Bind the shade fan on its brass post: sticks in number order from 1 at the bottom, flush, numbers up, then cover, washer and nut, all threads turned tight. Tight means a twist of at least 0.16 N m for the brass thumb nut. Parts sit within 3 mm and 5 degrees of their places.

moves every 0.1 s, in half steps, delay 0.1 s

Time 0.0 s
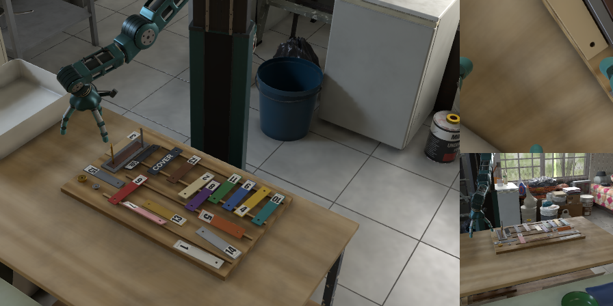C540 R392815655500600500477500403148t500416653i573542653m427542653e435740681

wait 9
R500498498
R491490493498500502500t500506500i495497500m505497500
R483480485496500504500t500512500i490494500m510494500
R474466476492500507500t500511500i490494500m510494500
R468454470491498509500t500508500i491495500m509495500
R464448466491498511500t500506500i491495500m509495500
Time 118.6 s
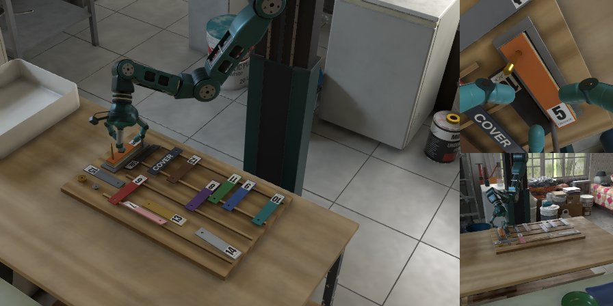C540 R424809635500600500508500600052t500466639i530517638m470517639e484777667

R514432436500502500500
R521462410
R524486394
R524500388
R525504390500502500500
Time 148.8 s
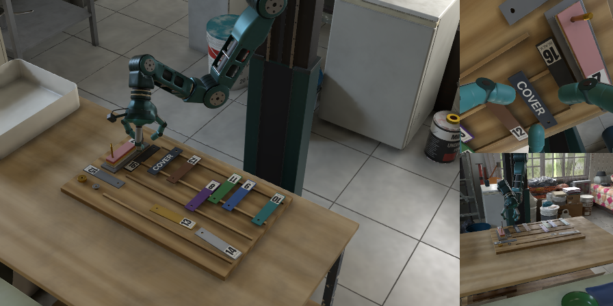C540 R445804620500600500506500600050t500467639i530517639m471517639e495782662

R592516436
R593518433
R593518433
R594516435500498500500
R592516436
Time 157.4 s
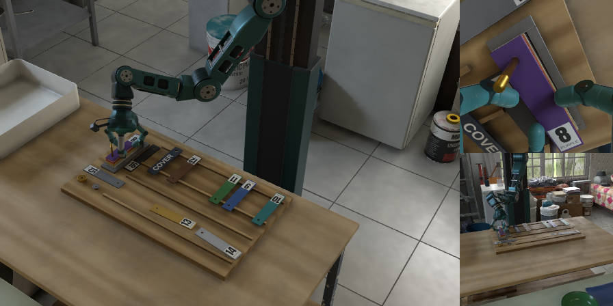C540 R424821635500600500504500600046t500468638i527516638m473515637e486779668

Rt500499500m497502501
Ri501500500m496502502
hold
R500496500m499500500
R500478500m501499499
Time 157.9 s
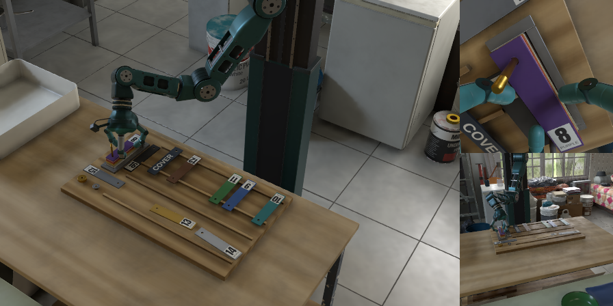C540 R424821635500600500504500600052t500466638i529517639m469518639e486779668

R500456500
R500430500
R500414500
R499406498
R499410498
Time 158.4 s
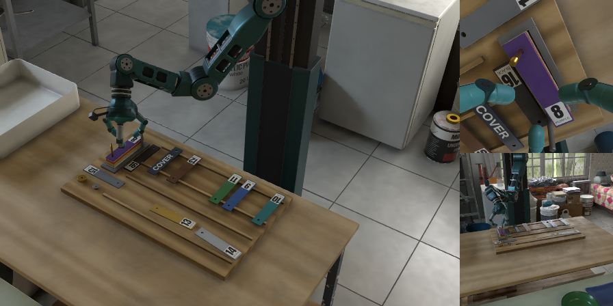C540 R424806635500600500504500600051t500466638i529517639m471517638e482775667

R500426500
R500448500
R500474500
hold
hold
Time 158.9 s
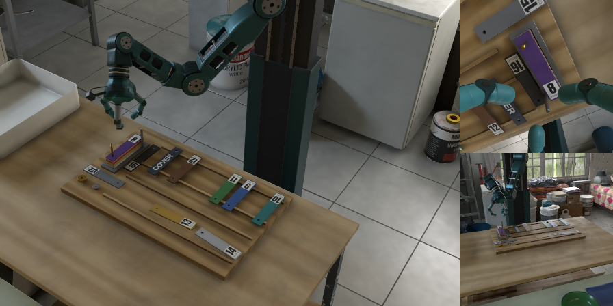C540 R424792635500600500504500600051t500466638i529517639m471517638e477771666

hold
B500500502
B500500507
B499500514
B498500523
B498500530
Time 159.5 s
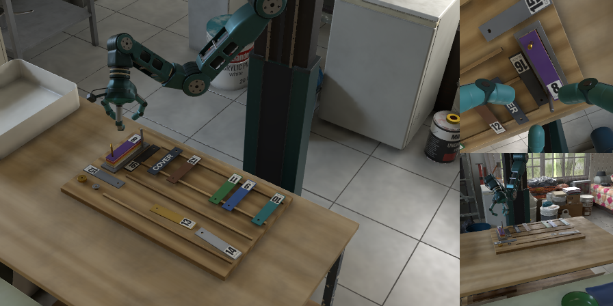C540 R426792631500600500500500600051t500466638i529517639m471517638e478771664

R502498499 B498500537
B498500543
R501500498 B497500550
B496500556
B496500562
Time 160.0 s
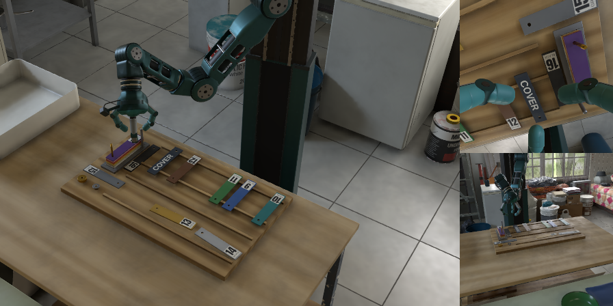C540 R438792615500600500484500599051t500466638i529517639m471517638e485771655

B496500568
R502500500 B496500572
B495500577
B495500580
B495500583
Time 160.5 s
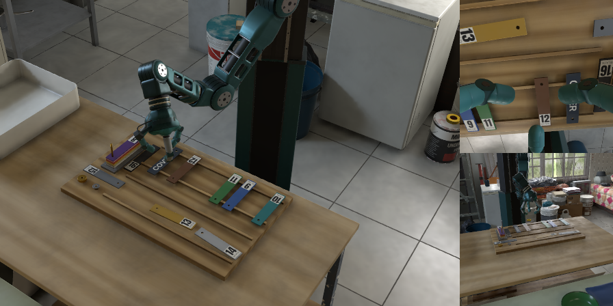C540 R464792593500600500459500591051t500466638i529517639m471517638e499771644

B495500585
B494500588
B494500589
B494500591
B495500591
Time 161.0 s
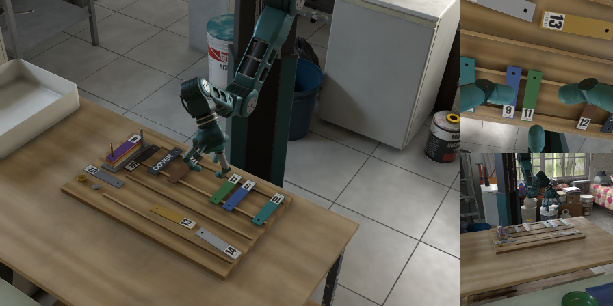C540 R501792577500600500433500574051t500466638i529517639m471517638e518771636

B494500590
R501500498 B494500588
B494500586
B495500584
B495500582
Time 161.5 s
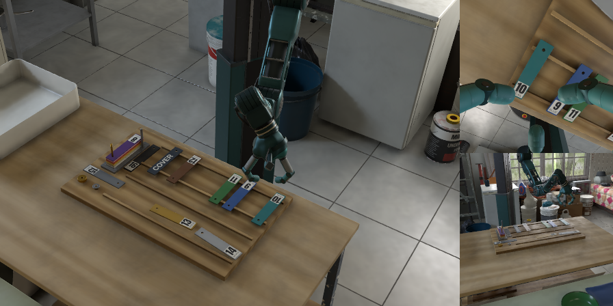C540 R540792573500600500414500551051t500466638i529517639m471517638e538771635

B495500578
B495500573
B496500567
B496500562
R498500501 B496500557
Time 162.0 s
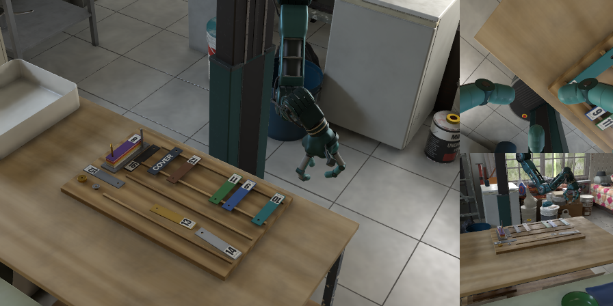C540 R572792579500600500404500527051t500466638i529517639m471517638e555771638

B496500551
B497500544
B498500536
R499500498 B498500529
R499500498 B498500522
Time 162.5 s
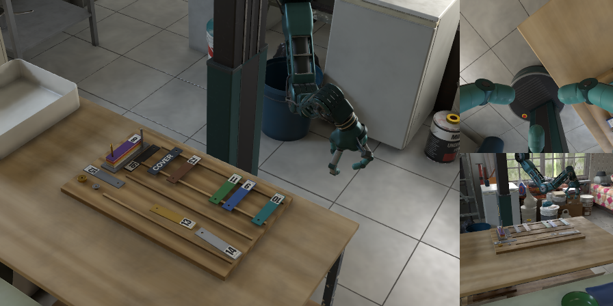C540 R590792586500600500401500512051t500466638i529517639m471517638e564771642

B499500515
R497498499 B500500508
B505500502
B517500499
R502502499 B534500498
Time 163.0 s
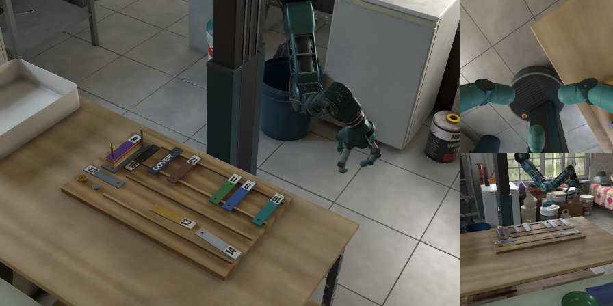C540 R595791587501600500400501509051t500466638i529517639m471517638e568771641

B548500498
B556500498
B559500498
B556499498
B549499498
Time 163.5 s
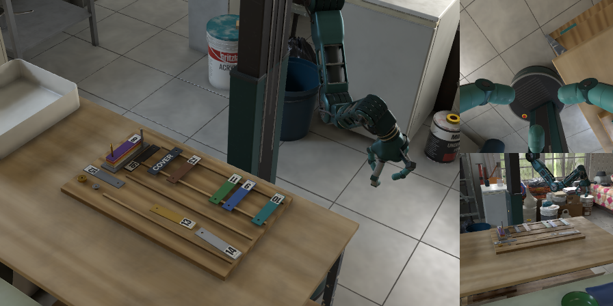C540 R619792571500600500400500510051t500466638i529517639m471517638e591771627

B535500500
B519500502
B506500499
B500500494
B500500487
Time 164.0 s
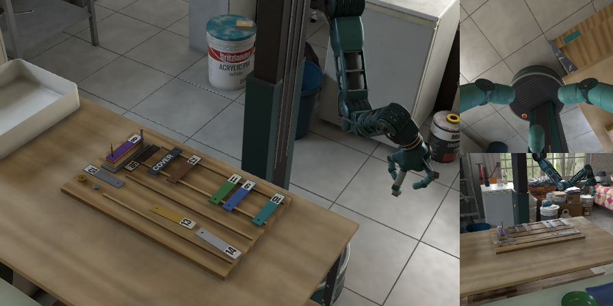C540 R626792566500600500401500510051t500466638i529517639m471517638e598771622

B501500479
R503502497 B502500470
B502500463
R497500499 B502500456
B502499450
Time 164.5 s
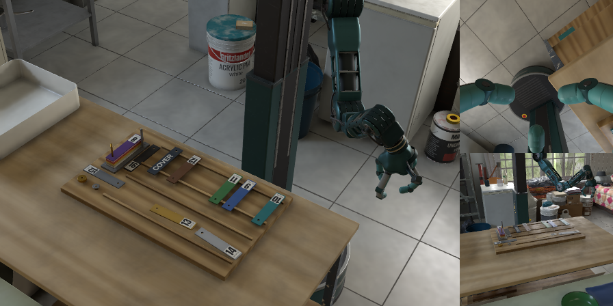C540 R613792560500600500402500521051t500466638i529517639m471517638e591771619

B503499443
B503499437
B504499432
B504499428
B504499424
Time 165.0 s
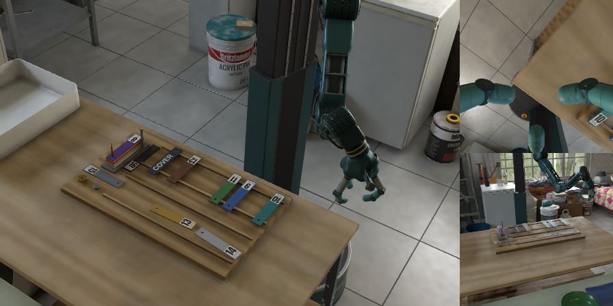C540 R584792553500600500410500543051t500466638i529517639m471517638e577771615

R497500500 B504499420
B504499417
B504499414
B504499412
B505499411
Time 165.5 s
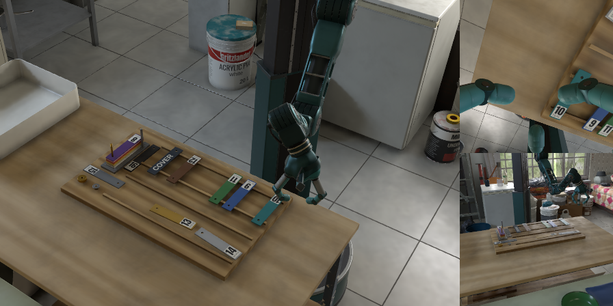C540 R545792555500600500426500568051t500466638i529517639m471517638e556771615

B505499411
B505499411
B504499412
B504499413
B504499415
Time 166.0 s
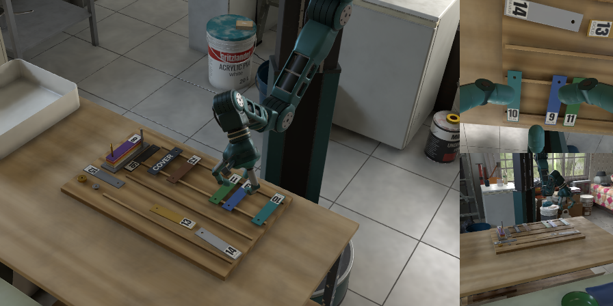C540 R506792568500600500451500587051t500466638i529517639m471517638e536771622

B504499418
B503499422
B503499425
B503499429
B503499434
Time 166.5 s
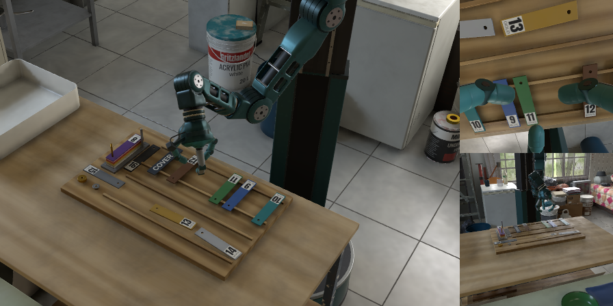C540 R478792589500600500477500597051t500466638i529517639m471517638e521771633

B503499440
B503499447
R502500498 B502499454
B501499460
B501499466
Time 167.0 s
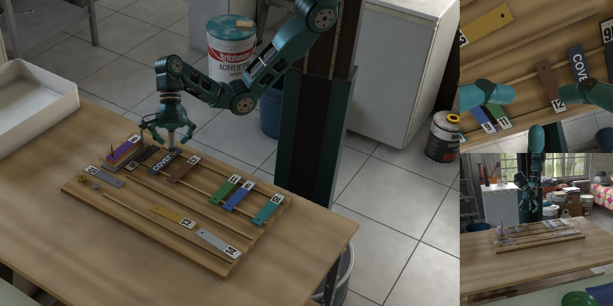C540 R462792607500600500495500600051t500466638i529517639m471517638e513771642

B501499473
B501499481
R501500498 B500499488
hold
hold
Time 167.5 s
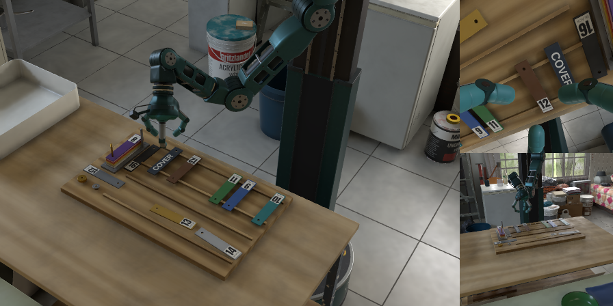C540 R458792614500600500501500600051t500466638i529517639m471517638e511771646

hold
R519506494 B500500500
R541512483
R565518473500502500500
R578520468
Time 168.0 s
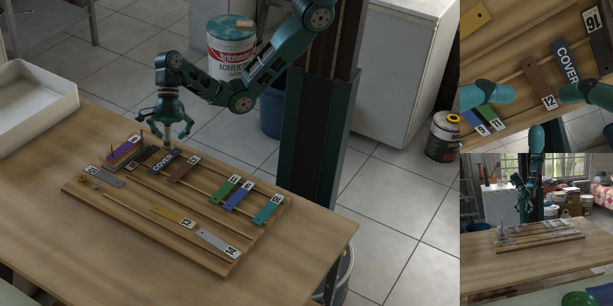C540 R465794611500600500502500600051t500466638i529517639m471517638e516775645

R589526465500502500500
R593526463500502500500
R595528463
R595528463500502500500
R595528461
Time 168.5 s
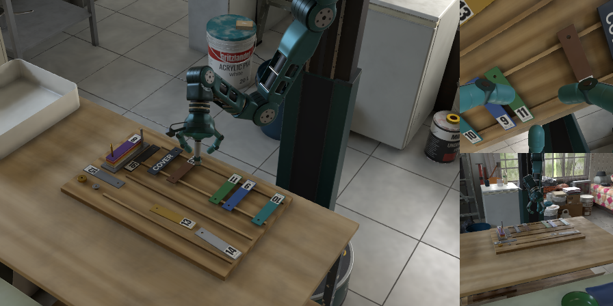C540 R488801601499600500504500600051t500466638i529517639m471517638e534785643

R595526461499502498500
R595528463499502498500
R591532464
R578542468500502500500
R562550476
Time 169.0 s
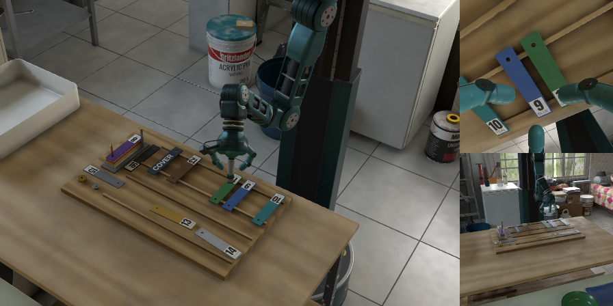C540 R512809591500600500505500600051t500466638i529517639m471517638e551790646

R537550486
R519544494
R506526498
R500510500
hold
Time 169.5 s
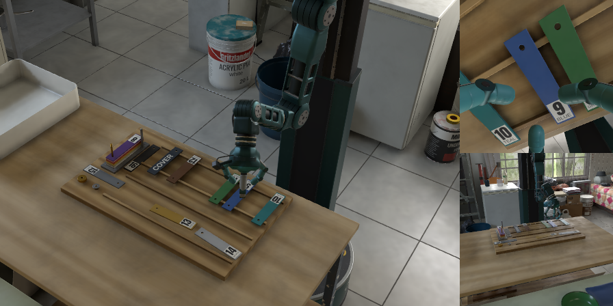C540 R517818590500600500506500600051t500466638i529517639m471517638e557791651

hold
R497516499
R496532499500502500500
R496540499
R496536499
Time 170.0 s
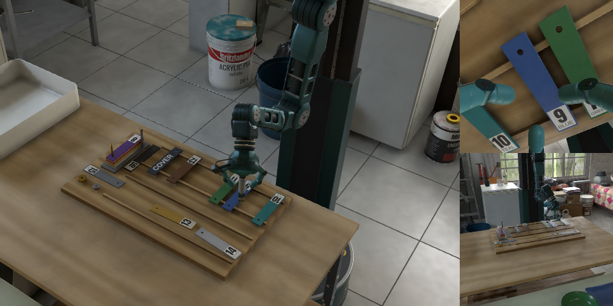C540 R516823589500600500507500600051t500466638i529517639m471517638e558792652

R498530501
R500522500
R500516500
R500510500
R501506502
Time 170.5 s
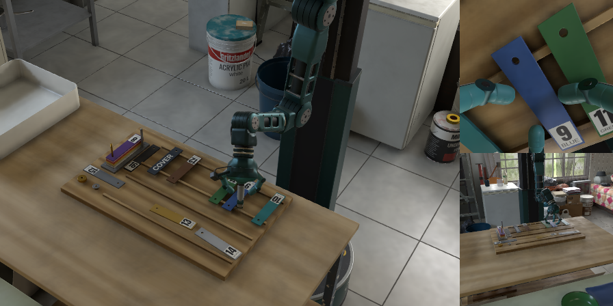C540 R516828589500600500507500600051t500466638i529517638m471517638e559792653

hold
hold
Rt500502498i498499499m503498498
Rt500505498i496498499m505497498
hold
Ri495497500m504498500
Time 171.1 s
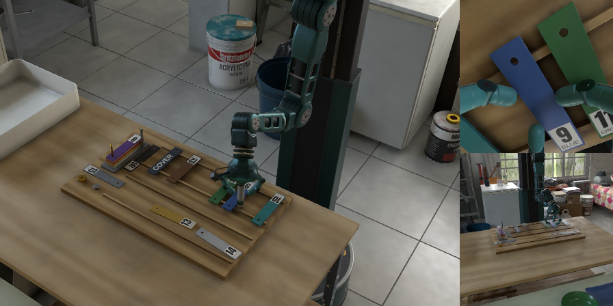C540 R516828589500600500507500600043t500470637i526515637m474515637e559792654

Ri499500500m504498500
Rm500500499
Rt500504500m500500499
Rt500503499i497498498m503498498
Rt500504498i494496497m506497497
hold
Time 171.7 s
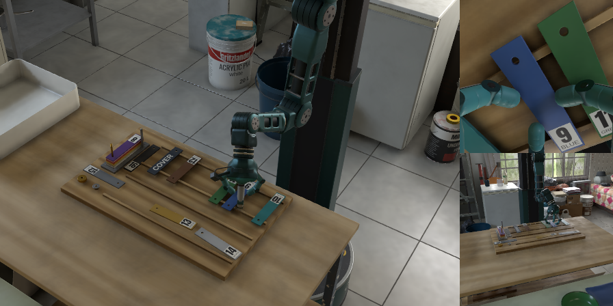C540 R516828589500600500507500600040t500472636i526515636m476514636e559792654

Rm505497498
hold
R499498498
R498480501
R496458501
R481434506
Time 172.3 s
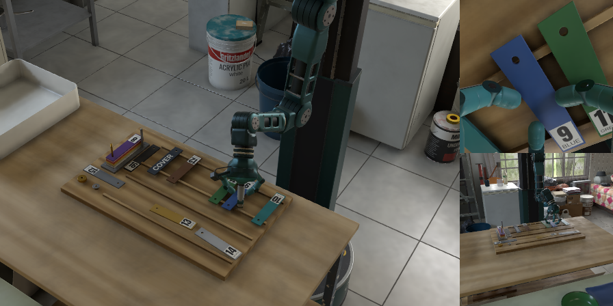C540 R516826590500600500507500600039t500474636i527515637m478513636e558792653

R466420513i494497498m502499499
R450414521t500501500i495497498
R437416527
R419434535t500501499i494496497m503498498
R406458541
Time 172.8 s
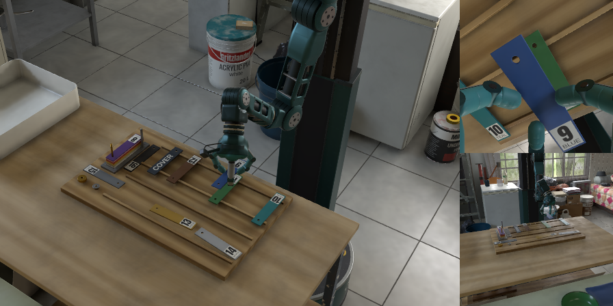C540 R504806594499600499506501600038t500474636i527515637m478513636e544788644

R398480544m502499499
R397494544500498500500i495497498
R395500547
R395500547
R393500547t500501500
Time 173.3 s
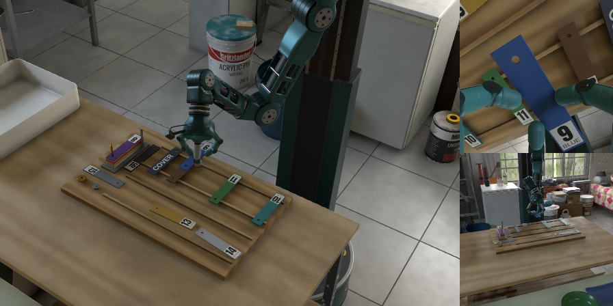C540 R478802606500600499506501600038t500474635i527515637m478513636e527782645

R395500545i494497497
R395500545i493496497m503498499
R395498545501498502500
R395498547
R395500547
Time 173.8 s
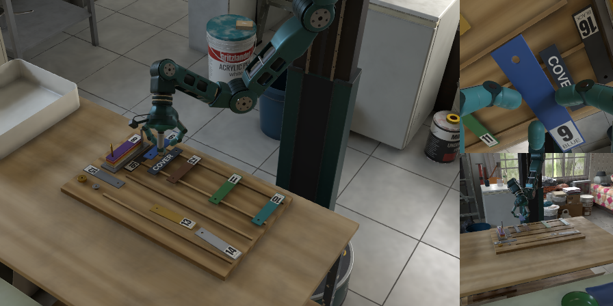C540 R451802618500600500505500600038t500474636i527515637m478513636e509770649

R402504542
R410506540
R428508532
R448510521
R473506509
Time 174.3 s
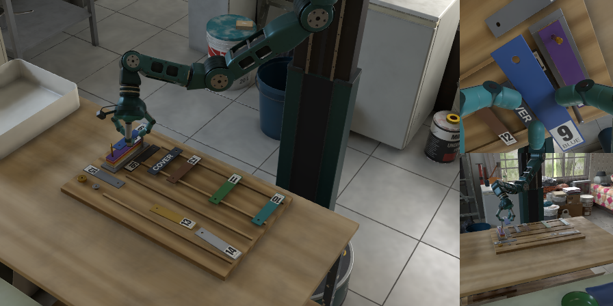C540 R429804628500600500505500600038t500474636i527515637m478513636e494754653

hold
R500500500i494497497m502499499
Ri495497497
hold
R499500503
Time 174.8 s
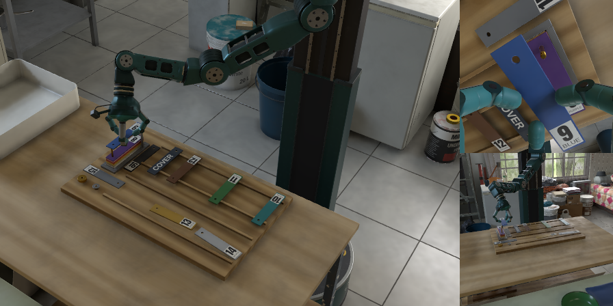C540 R427804629500600500505500600038t500474636i527515637m478513636e493753653

R494504515
R488508527501500497500
R487508530
R488504523500498500500
R494506513
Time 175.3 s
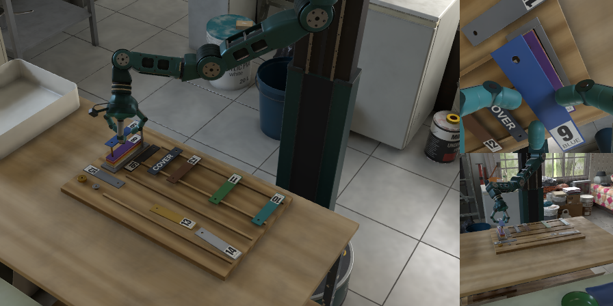C540 R424806634501600500504500600038t500474636i527515637m478513636e491749656

R497506503
R500510500
R502514499
R502512499
R500506500
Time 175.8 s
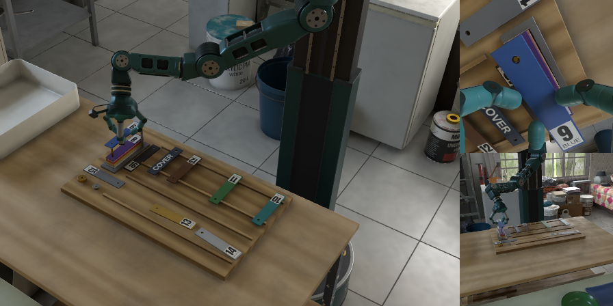C540 R424808635500600500504500600038t500474636i527515637m478513636e490749656

hold
hold
R500524500
R500548500
R502554499500502500500
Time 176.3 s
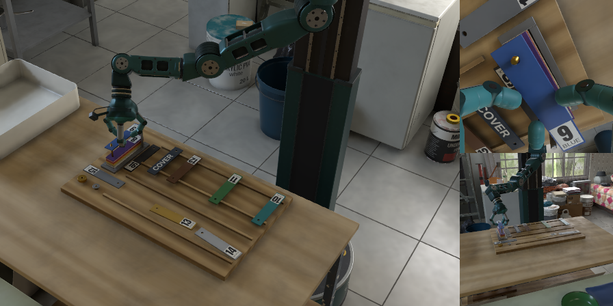C540 R424813635500600500504500600038t500474636i527515637m478513636e490748656

R501542497500504500500
R501526497t500499501i497498499m499500500
R500512500t500495502i500500501m496503501
Rt500493502i502501501m493504502
Rt500494502i503502501
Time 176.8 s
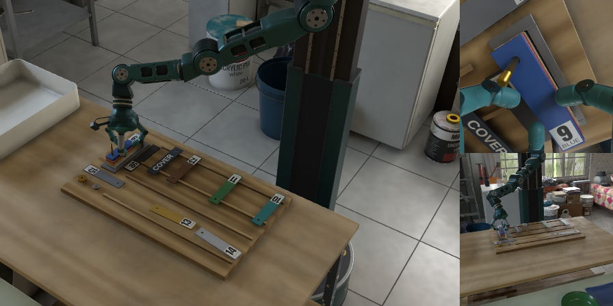C540 R424820635500600500506500600044t500470637i527515638m475515637e489745656

Ri503502501
Rm498501501
hold
R500496500
R499476498
R501450497
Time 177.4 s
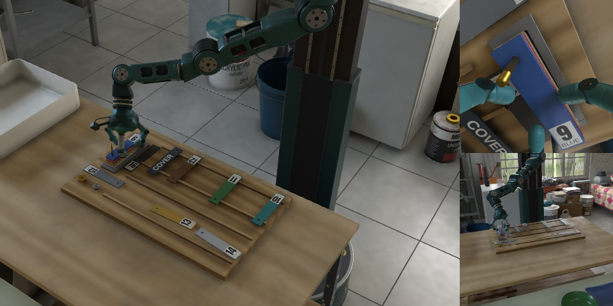C540 R424819635501600500506500600051t500466639i530517638m471517638e489746656

R505422496
R516412493
R545434477
R576468463
R598494451
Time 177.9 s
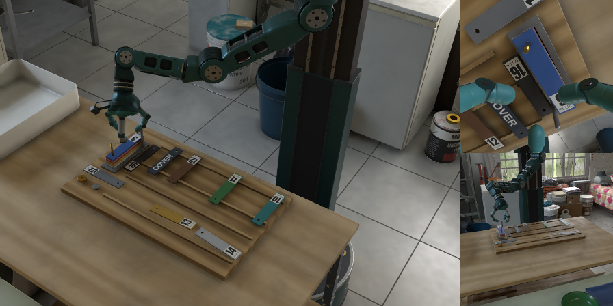C540 R430802632500600500506500600051t500466639i530517639m471517638e497759654

R602504446
R604512445
R603514448
R603512448
R602512446
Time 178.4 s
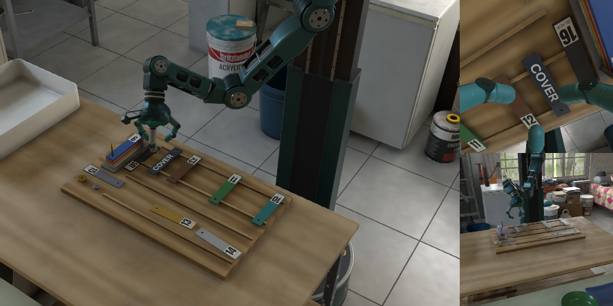C540 R455803618500600500506500600051t500466639i530517639m471517638e516776648

R602512446
R603510448
R601510448
R601510448
R600512446
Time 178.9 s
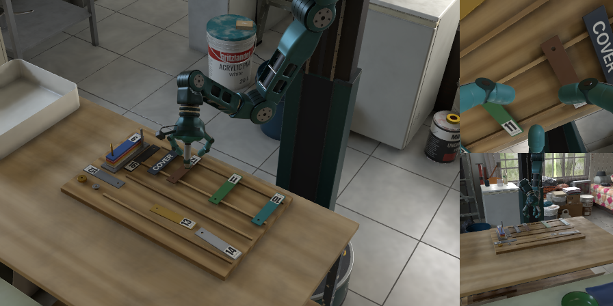C540 R482806604500600500506500600051t500466639i530517639m471517638e534785645

R601510448500502500500
R603510448
R603510448
R600512446
R601510448
